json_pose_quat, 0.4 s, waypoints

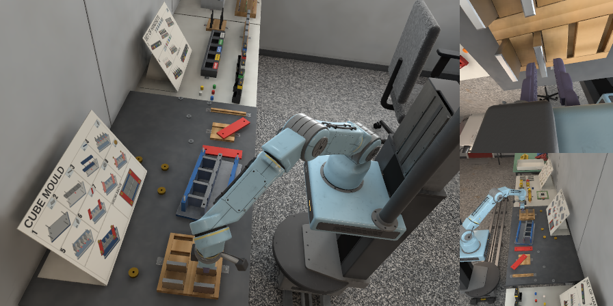R 526 459 68, 0 0 -100, 0 -100 0, 22. Base. Camera 511 857 928, -1 -70 -71, -99 -8 10
{"arm": {"position": [0.526, 0.459, 0.068], "rotation": [0.001, 1.000, 0.000, 0.002], "gripper": 0.022}, "base": [0.000, 0.000, 0.000]}

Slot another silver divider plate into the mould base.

{"arm": {"position": [0.526, 0.458, 0.046], "rotation": [0.002, 1.000, 0.000, 0.003], "gripper": 0.012}}
